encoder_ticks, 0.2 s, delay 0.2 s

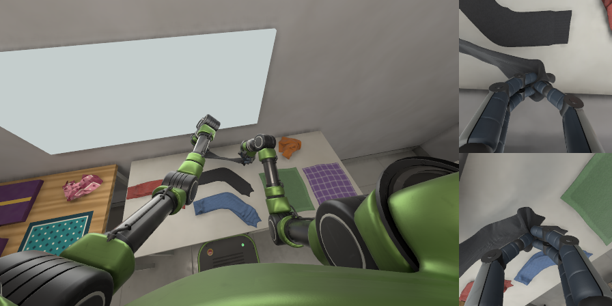R joints 3 4 102 29 -78 133, 535 -196 962, 0 0 -100, -71 -70 0, 0, tips 0 -12 144, 12 1 146, -12 1 146. L joints -24 39 50 -38 -103 -72, 640 48 962, 0 0 -100, 3 100 0, 0, tips 0 6 145, 12 -6 147, -12 -6 146. Torso joints 757. Base. Head -11 57. Camera 104 -14 1750, 53 -10 -84, -19 -98 0
2087,2092,3212,2380,1156,3563,0,0,-12,144,12,1,146,-12,1,146,1779,2488,2622,1618,876,1226,0,0,6,145,12,-6,147,-12,-6,146,757,0,0,2048,1925,2697

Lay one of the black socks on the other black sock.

2089,2076,3157,2389,1218,3524,0,0,11,132,12,-16,136,-12,-17,136,1774,2501,2526,1630,941,1282,0,0,-19,130,12,14,136,-12,14,136,757,0,0,2048,1925,2697
